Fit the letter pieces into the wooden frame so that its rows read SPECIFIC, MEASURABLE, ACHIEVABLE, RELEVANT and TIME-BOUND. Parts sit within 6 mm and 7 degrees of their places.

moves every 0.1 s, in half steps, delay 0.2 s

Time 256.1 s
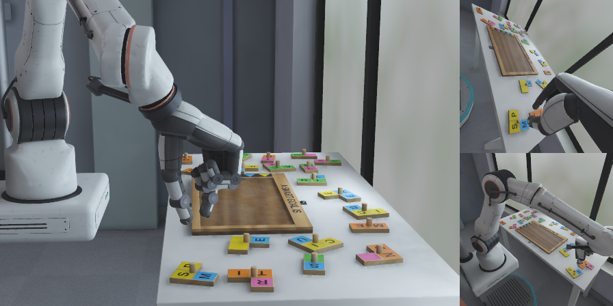C512 R486584517500600502572498569008t521546677i522587678m509562606r486557594l470555585e418482574

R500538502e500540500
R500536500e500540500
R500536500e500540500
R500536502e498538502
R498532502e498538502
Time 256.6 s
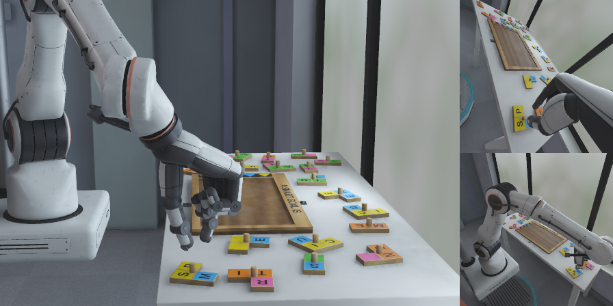C512 R486595517500600502572498569008t521546677i522587678m509562606r486557594l470555585e418493574

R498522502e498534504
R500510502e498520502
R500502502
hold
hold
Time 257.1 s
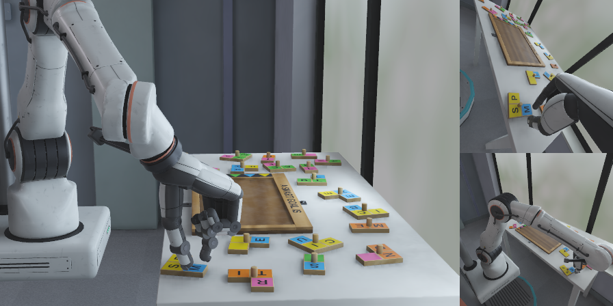C512 R486602517500600502572498569008t521546677i522587678m509562606r486557594l470555585e418502574

hold
hold
R494500510
R488502520
R480502530
R476502536
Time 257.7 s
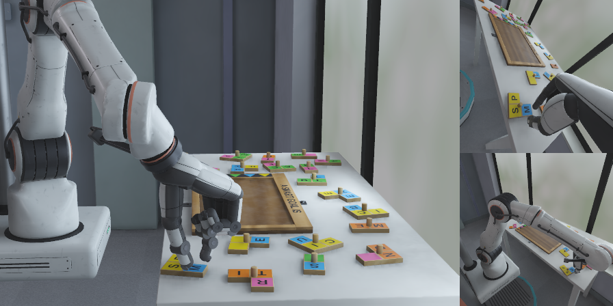C512 R485602518500600502572498569008t521546677i522587678m509562606r486557594l470555585e418501575

R480500532
R486500524
R492502514
hold
hold
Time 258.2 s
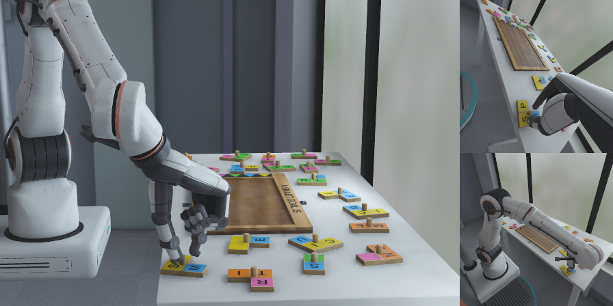C512 R480603526501600501572498569008t521546677i522587678m509562606r486557594l470555585e414498581

hold
R500502500
R500506500
R500508502
R500510502
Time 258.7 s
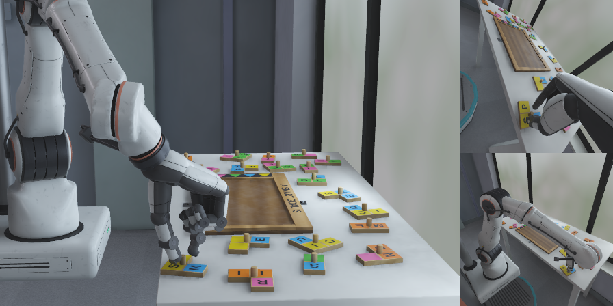C512 R480603526501600502572498569008t521546677i522587678m509562606r486557594l470555585e414498581

R500510502
R500498502
R498498502
hold
hold
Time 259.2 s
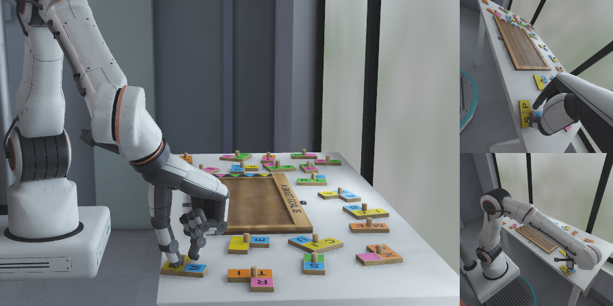C512 R480605526500600502572499569008t521546677i522587678m509562606r486557594l470555585e414498581

hold
hold
R498498502498498500500
Rt500503500i500498500
R498498502498500502500t500505500i500496500
Rt500506500i500496500
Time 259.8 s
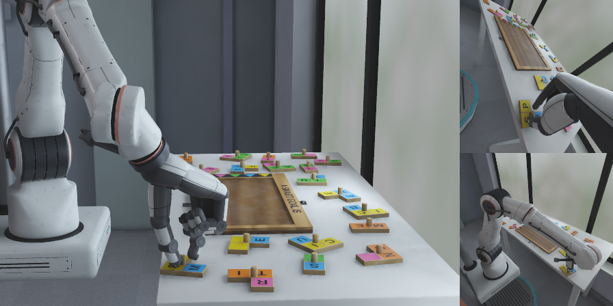C512 R480605526500600501572499570008t521546677i522587678m509562606r486557594l470555585e414498581

Rt500505500i500495500
R500498500t500505500i500495500
Rt500505500i501495500
Rt500504499i500497499m500500499r500500499l500500499
Rt501506497i501494497m500500495r500500496l500500496
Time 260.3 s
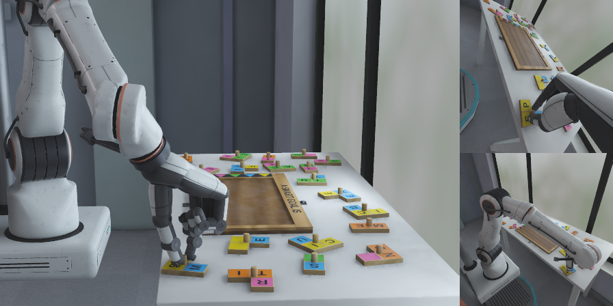C512 R480604526500600500572500569000t521552677i522582679m509562606r486557594l470555585e414498582

R500498502l501500496
R500488502t500509498i501492498m500500495r500500496l501501496
R500474502m500500496r500500496l501501496
R500460504500502500500m500500496r500500496
R500452510500504500500t501508498m500500496r500501496l500501497
R506452526500514500500m500500496r500501496l500501497
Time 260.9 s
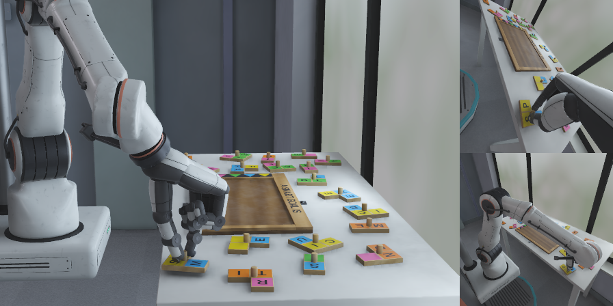C512 R480602526500600500572500569000t521553677i523581678m509562599r486557588l470556580e413497582

R514460548500528500500m500500496l500501497
R522476576500546500500m500500496r499501497l500501498
R528490594500558498500
R530496602500562498500m500501498r499502499l500501499
R528498596500558498500
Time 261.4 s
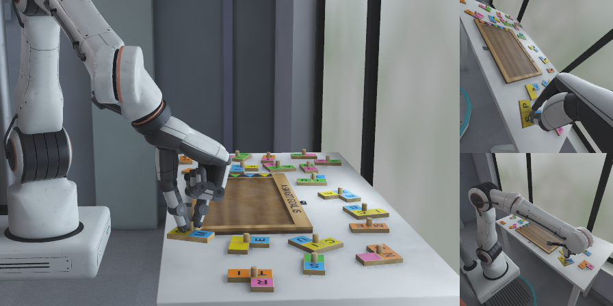C512 R483592536499600501585500553000t521554677i523581679m509563593r486558583l469558575e407492596

R526498588500552496500
R522498574500546496500
R518498566500542498500
R516500560500536498500
R514500554500532498500
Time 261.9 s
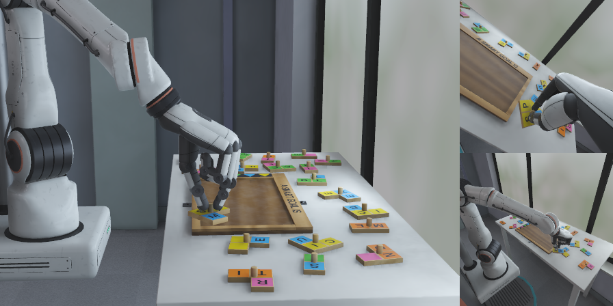C512 R491591560500600501600500503000t521554677i523581679m509564592r485560582l469559574e388491621

R514498548500528498500
R512498544500526498500
R512500542502526500500
R512498542502524500500
R512500540502524500500
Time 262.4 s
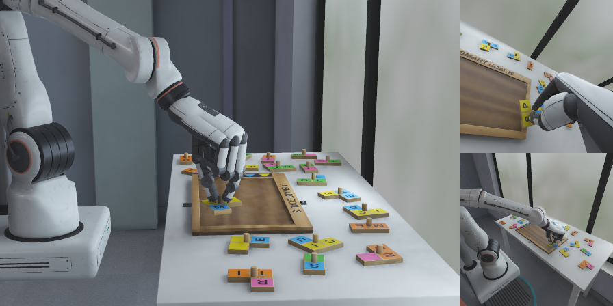C512 R494591574500600500596500473000t521554677i523581679m509564592r485560582l469559574e375493624

R512500540500524500500
R512500542500526500500
R512500544502528500500
R512500548502530500500
R516500556500534500500
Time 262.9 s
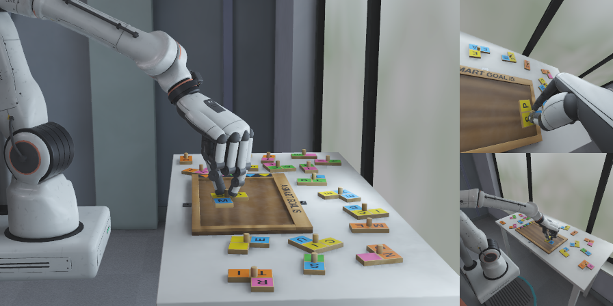C512 R498591585500600500588500452000t521554677i523581679m509564592r485560582l469559574e370494619

R518498564500540500500
R522500576502548500500
R524502590502556502500
R528502602502562502500
R530502612502566502500
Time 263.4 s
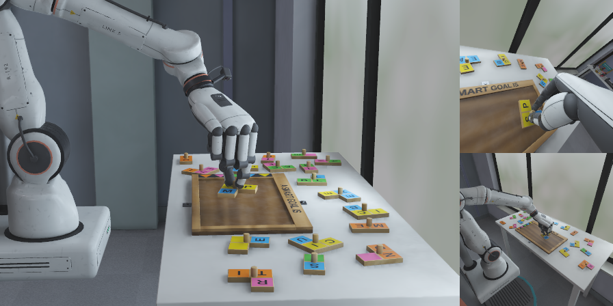C512 R502591602502600500565499424000t521554677i523581679m509564592r485560582l469559574e379492610

R528504612504568504500
R526504614504570504500
R526504616504570504500
R524504612506568504500
R524506610506566504500t502508498r500501499
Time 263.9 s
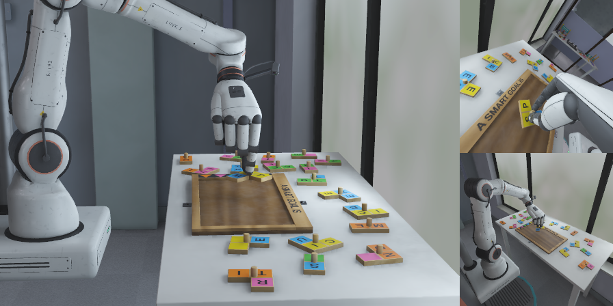C512 R510591631503600498507498400000t521554677i523581679m509564592r485560582l469559574e413492621

R520512592506556502500
R516520570506544502500
R508522540506526502500
R504524518506512502500
R500520506
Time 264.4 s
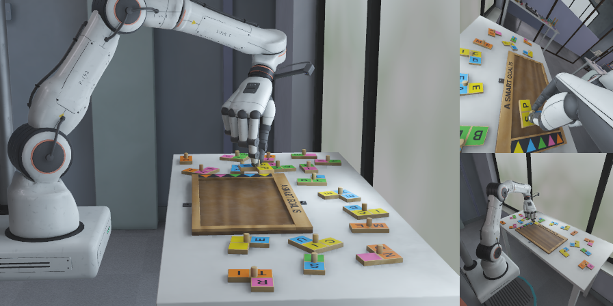C512 R516593658502600497454499411000t521554677i523581679m509564592r486560581l469559574e439505639

R500516498
R500508496
R500504498
hold
hold
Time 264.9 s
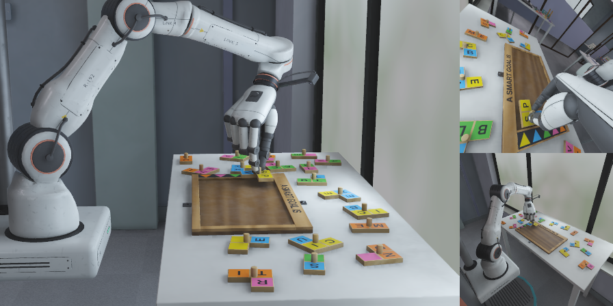C512 R516599661501600499449500414000t521554677i523581679m509564592r486560581l469559574e442508640

hold
hold
R498498496
R498498494
hold
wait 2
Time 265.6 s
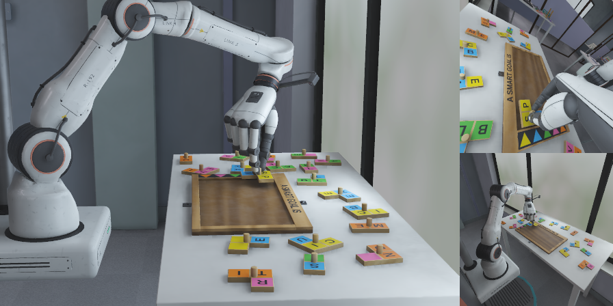C512 R516599660501600500449500414000t521554677i523581679m509564592r486560581l469559574e442508640

R500496498498502500500
R504496500
R506498502498504502500
R506498502498504502500
R504500500498502502500
R500500498
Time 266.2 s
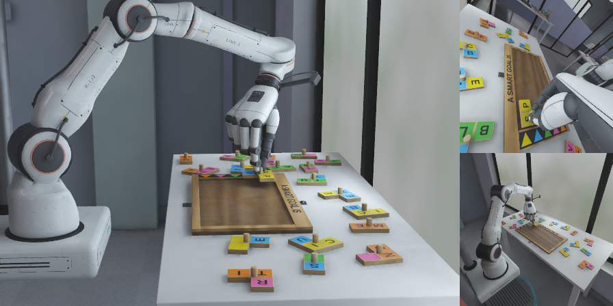C512 R517599661500600499448499415000t521554677i523581679m509564592r486560581l469559574e444509641

R498504498
R498504498
R498506498
R498506498
R500506498
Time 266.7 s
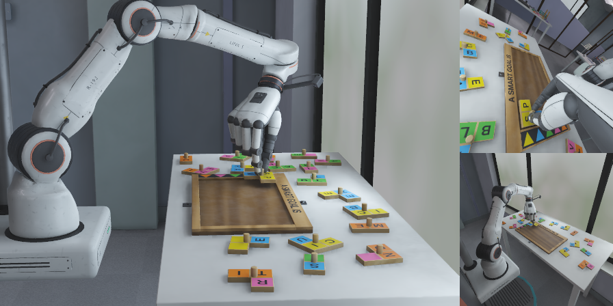C512 R518600661499600498447497415000t521554677i523581679m509564592r486560581l469559574e445511642

R502504500
R500502500
R498502500
hold
hold
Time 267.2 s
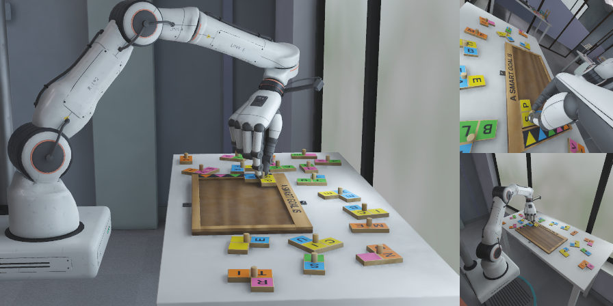C512 R518602661499600497447497415000t521554677i523581679m509564592r486560581l469559574e446511642

hold
Rt501504499i501496499
Rt500499500i500501500
hold
Rt500498500i500502500
Rt500498500i499502500
Rt500497500i499504500
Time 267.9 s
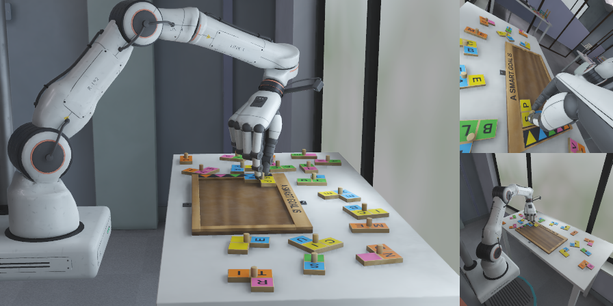C512 R518602661499600498447497415000t521552678i523582679m509564592r486560581l469559574e446511642

Rt500493499i499506499m500498504r500499502l501498503
Rt500495499i499504499m500499507r500500505l501498505
Ri500502500m500501506r500499506l500499505
Rm499501506r500499504l500499503
R498492498i500499500m499501505r500500503l500500502
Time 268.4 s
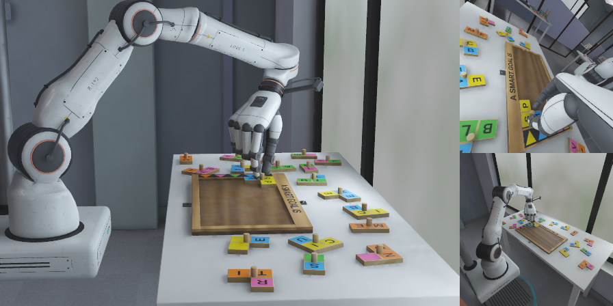C512 R518602661499600498447497415008t521546677i522588678m509562597r486560585l469557578e446511642

R498484498m500500503r500500503l501500502
R500472498m500500503r500500503l501500502
R500462496r500500503l501500502
R508460492500496500500r500500502l500500502
R520464484500490500500m500499502r500499502l500500502
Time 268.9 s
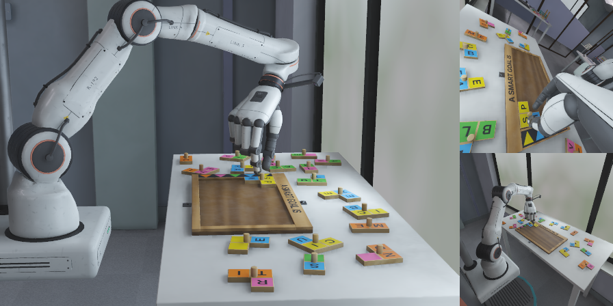C512 R518598661499600498447498415009t521545677i522587678m509563603r486559590l469556581e445511642

R544476470500482500500
R568488456500472500500r500499501l501499501
R588496444502464498500r500499501l501499501
R600498436502458498500r500499501
R604498434500456498500
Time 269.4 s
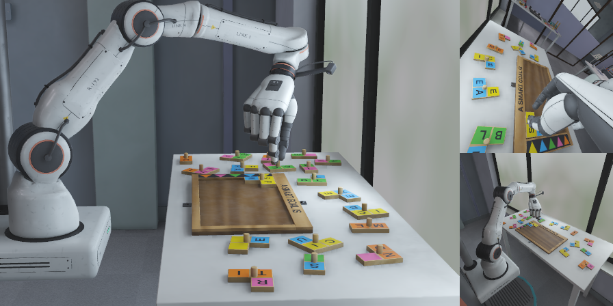C512 R530591654499600498462498408008t521545677i522587678m509562605r486558593l469556584e447511640

R604502436500456496500
R594508442500460494500
R576516452502468494500
R552520468500478496500
R528520482500488496500
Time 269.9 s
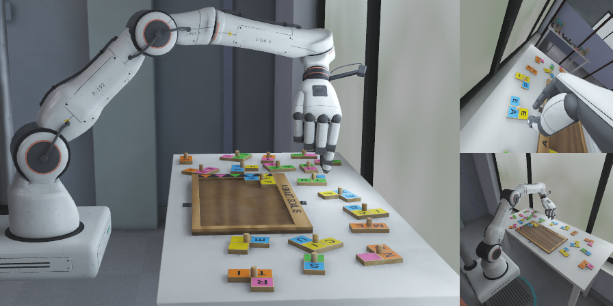C512 R557593638499600499499499400008t521545677i522587678m509562605r486557594l470555584e455517636

R510516494
R502510496
hold
hold
R498500500
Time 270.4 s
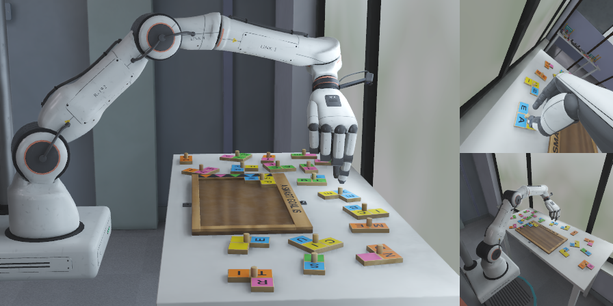C512 R562598634500600499507499400008t521545677i522587678m509562605r486557594l470555584e458518634

R500508502
R500516502500500498500
R500522502
R500524500
R500522500
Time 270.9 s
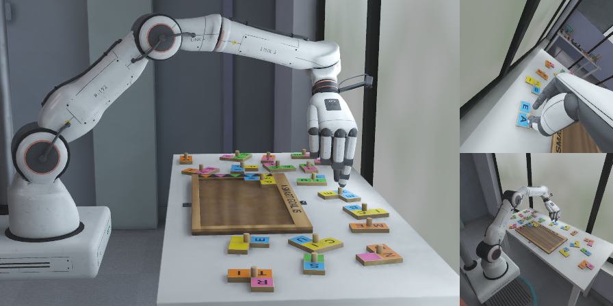C512 R563600635501600499507499400008t521545677i522587678m509562605r486557594l470555584e458519634

R498514498t500503500i500497500
Rt500505500i500495500
hold
Rt500504500i501495500
Rt500504500i501495500
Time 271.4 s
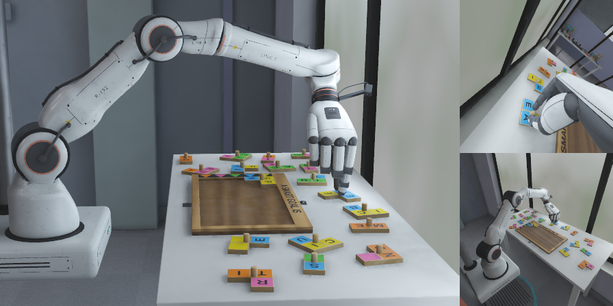C512 R563605635501600499507499400003t521549677i522584678m509562605r486557594l470555584e459519635

Rt500504500i501495500
Rt500501499i500498499
Rt500505498i500495498m500500498r500500498l500501498
R498498500t501506498i501494498m500500495r500500496l501501496
R498486500r500500496
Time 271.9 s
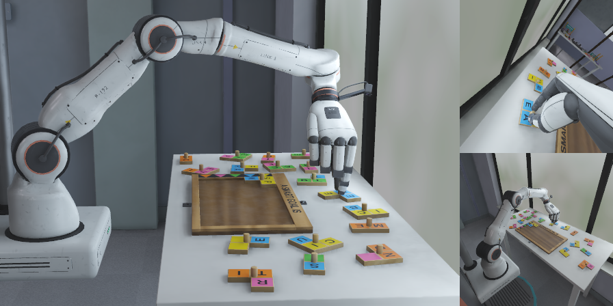C512 R563604635501600499507499400000t521551677i523580678m509562605r486557594l470555584e459519635

R498474498m500500495r500500496l501501496
R498458498500498500500m500500496r500500496l501501497
R496450500500496500500m500500496r500501496l500501497
R490450502500486500500m500500496r500501496l500501497
R482462502500474500500m500500496r500501496l500501497
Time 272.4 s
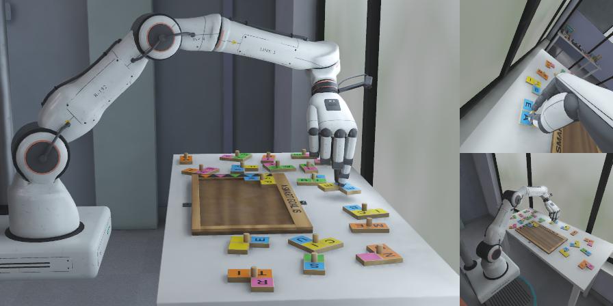C512 R563598635501600499508499400000t522551676i523580678m509562598r486557587l470557579e458518634

R474476504500458498500m500500496l500501497
R466488506500444498500m500501497r499501497
R462496508500436500500
R460498510500434500500r499502499
R458498508500432498500
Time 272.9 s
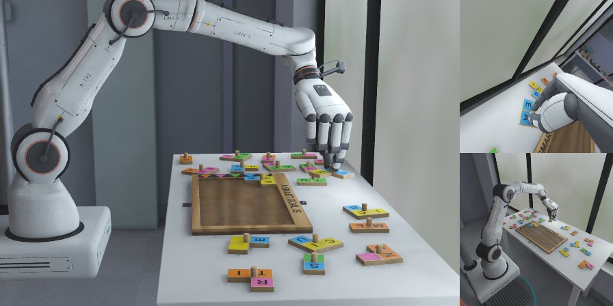C512 R557591637501600499544499410000t522551676i523580678m509563592r486558582l469559574e444506630

R458496508502432498500
R458498508502432498500
R460498508502432498500
R460498508502436500500
R464496508502440500500
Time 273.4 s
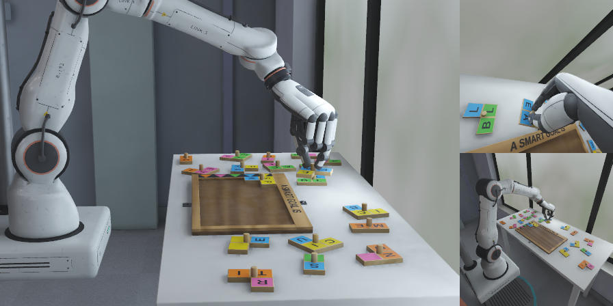C512 R546592640501600500589499454000t522551676i523580678m509564592r485560582l469559574e422494621

R468498506502446500500
R472498504502452500500
R474498504502456500500
R476498504502458500500
R476498504502460500500
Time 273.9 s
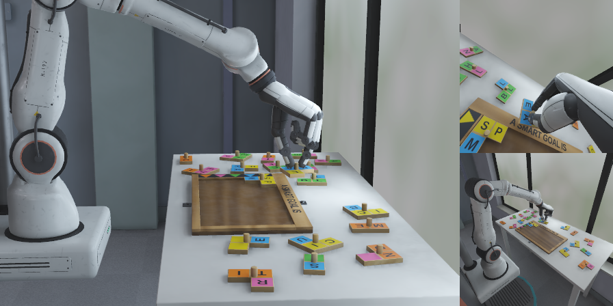C512 R537591642500600500600500504000t522551676i523580678m509564592r485560582l469559574e410491616

R478498506502460500500
R478498504502460500500
R476498504502458500500
R472498506502454500500
R470498508502450502500
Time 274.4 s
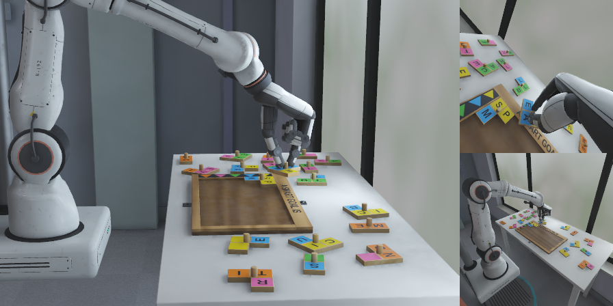C512 R531591643501600500591499541000t522551676i523580678m509564592r485560582l469559574e406491614

R468498510502442502500
R464500510502436502500
R462502510502432502500
R464502508500436502500
R470508506500446504500
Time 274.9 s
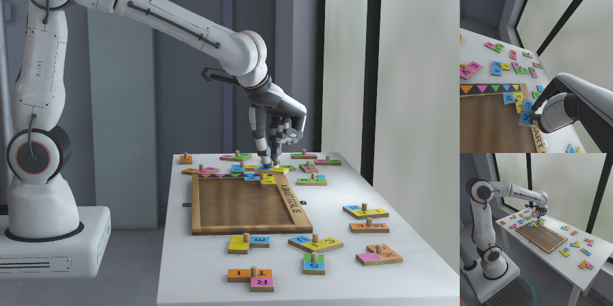C512 R522591646501600500558500582000t522551676i523580678m509564592r485560582l469559574e409491613

R476516506502458504500
R486522504502474504500
R492522500502486504500
R496520498
R498516500
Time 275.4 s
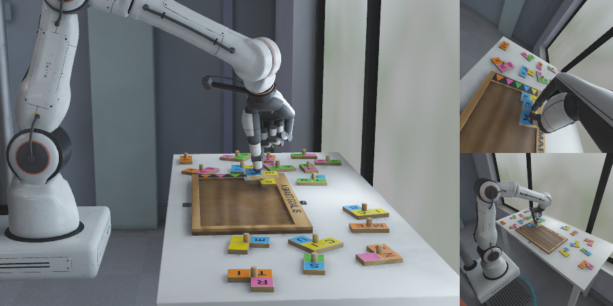C512 R516595648500600500522500598000t522551676i523580678m509564592r485560582l469559574e417492613

R500510500
R498506500
hold
hold
hold
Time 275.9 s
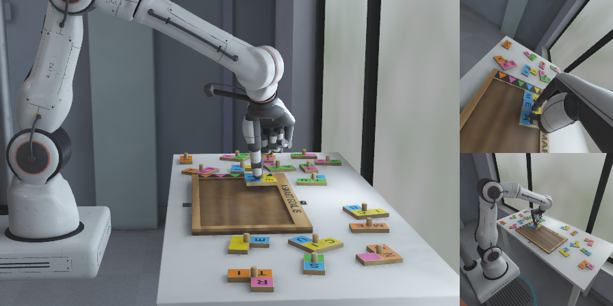C512 R516599648499600501520500598000t522551676i523580678m509564592r485560582l469559574e420493613

R500500498
R500504498502500500500
R500506498502500502500
R498506500
R498504502
R498502502
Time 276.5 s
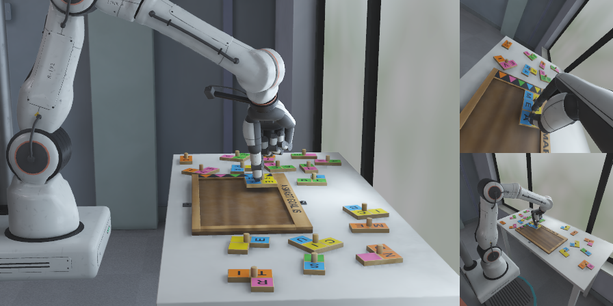C512 R516600648498600502521499598000t522551676i523580678m509564592r485560582l469559574e421493613

R500502502
R500504500
R500506500
R500506500
R500504500
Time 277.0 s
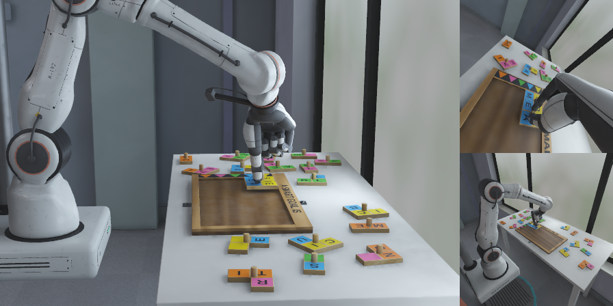C512 R516601648498600501521499598000t522551676i523580678m509564592r485560582l469559574e422494613

hold
R500500498
hold
hold
R498498500
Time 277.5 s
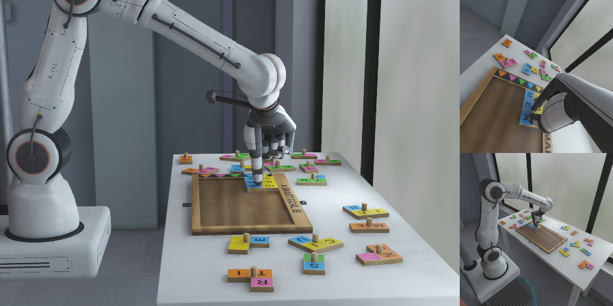C512 R516603648498600501521499598000t522551676i523580678m509564592r485560582l469559574e422494613

hold
hold
hold
R498498500
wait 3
Rt500503499i500497499
Rt499500500i500499500
Rt500499500i500501500
Rt500498500i500502500
Rt501498500i500503500
Rt500497500i499503500
Rt500496500i499506500m500500503r500498503l501498503
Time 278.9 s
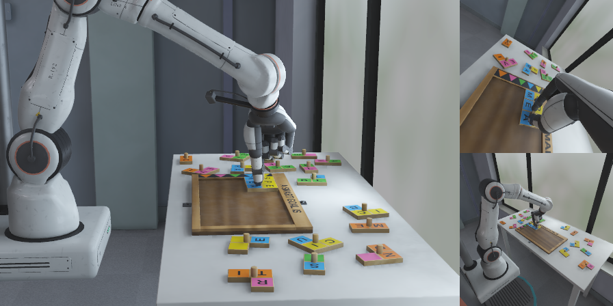C512 R516603649498600502521499598002t521550677i523581678m509564592r485560582l469559574e422494613

Rt500498500m500502505r501496505l501497504
Rt500499500m500498509r500498509l500499503
Rm500499506l500499502
R498494500m499500504r500501505l500500502
R498484500m499500503r500500503l501500502
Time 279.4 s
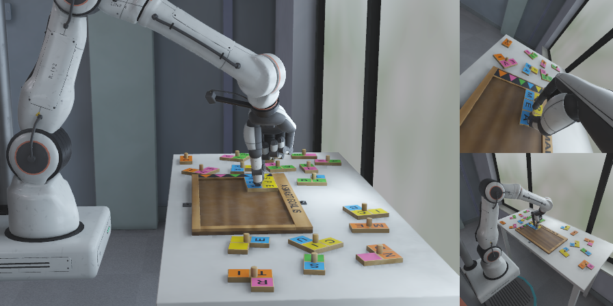C512 R516603649498600501521499598009t522546677i522587678m509564597r486556587l469556578e422494613

R498472500m500500503r500500503l501500502
R500462500r500500502l501500502
R502458508500506500500m500500502l500500502
R504460522500514500500m500499502l500500503
R510472546500524500500
